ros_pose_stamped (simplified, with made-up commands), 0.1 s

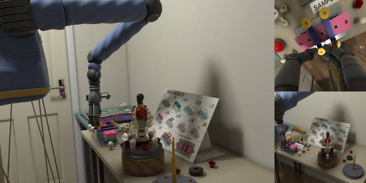R 424 111 103, -3 -2 -100, -49 -87 3, 13, tips 0 -18 176, 15 17 178, -15 18 177. Base. Camera 53 -1442 505, 37 92 -15, 92 -38 -5
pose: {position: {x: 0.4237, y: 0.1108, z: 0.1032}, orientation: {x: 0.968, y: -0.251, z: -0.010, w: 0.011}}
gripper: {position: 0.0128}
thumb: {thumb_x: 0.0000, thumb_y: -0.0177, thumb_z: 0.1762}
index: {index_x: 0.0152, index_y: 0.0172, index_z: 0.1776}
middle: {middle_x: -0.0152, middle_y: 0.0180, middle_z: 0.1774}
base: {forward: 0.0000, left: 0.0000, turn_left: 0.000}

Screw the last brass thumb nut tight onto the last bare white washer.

pose: {position: {x: 0.4247, y: 0.1099, z: 0.1033}, orientation: {x: 0.888, y: -0.459, z: -0.009, w: 0.013}}
gripper: {position: 0.0006}
thumb: {thumb_x: 0.0000, thumb_y: -0.0075, thumb_z: 0.1723}
index: {index_x: 0.0152, index_y: 0.0107, index_z: 0.1755}
middle: {middle_x: -0.0152, middle_y: 0.0109, middle_z: 0.1748}
